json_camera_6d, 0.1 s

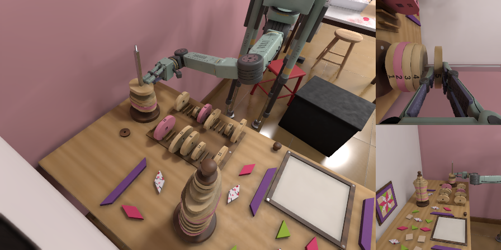R -171 -182 868, -58 60 -55, 4 -65 -76, 15. Base. Camera 695, 6 -65 -76
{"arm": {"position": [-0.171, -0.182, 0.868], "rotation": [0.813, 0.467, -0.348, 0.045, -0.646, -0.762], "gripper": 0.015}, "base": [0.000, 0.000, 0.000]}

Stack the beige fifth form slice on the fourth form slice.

{"arm": {"position": [-0.171, -0.176, 0.874], "rotation": [0.813, 0.468, -0.348, 0.043, -0.644, -0.764], "gripper": 0.008}, "base": [0.000, 0.000, 0.000]}
